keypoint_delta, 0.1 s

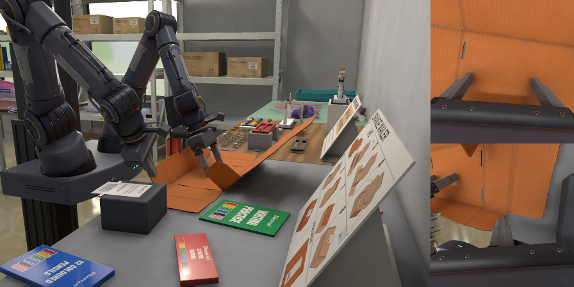R -165 304 925, 23 87 44, -17 48 -86, 0. L 0 357 1144, 39 91 -13, -31 0 -95, 110. Base. Camera 1195, 0 24 97, 100 -1 0

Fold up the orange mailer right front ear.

R465520526507501494507500494 L500507500498500500500500499
